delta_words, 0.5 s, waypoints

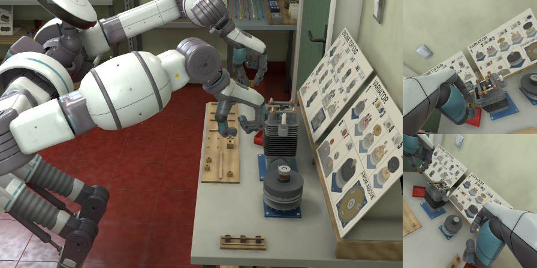R 91 610 1066, 0 100 0, 96 0 29, 9, tips 24 37 133, 26 79 135, 9 54 93. L 145 613 1417, 5 100 0, -99 5 -11, 1, tips 22 -42 152, 24 -73 154, 9 -55 79. Base. Camera 896, -1 49 87, 100 1 0

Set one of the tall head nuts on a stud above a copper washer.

R away 1 tipaway 0 open 1t500500500i500500500m500500500 L right 94 up 9 near 20 ccw 20 close 1t501491498i501509497m500500500 B500500500
